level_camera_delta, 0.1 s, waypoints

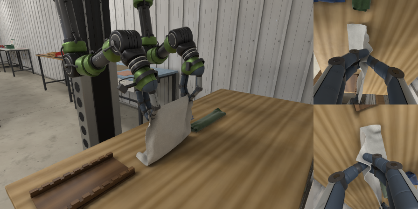R -19 243 580, 15 98 8, -57 2 82, 0, tips 0 -2 145, 12 3 147, -12 4 147. L 125 235 734, -9 98 -15, 77 -2 -64, 0, tips 0 4 145, 12 -3 146, -12 -6 148. Base. Camera 1279, 0 34 94, 100 1 0

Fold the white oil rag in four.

R518524482501500500500t500529479i500475485m500476486 L518525483497500497501t500469478i500523487m500527483 B500500500
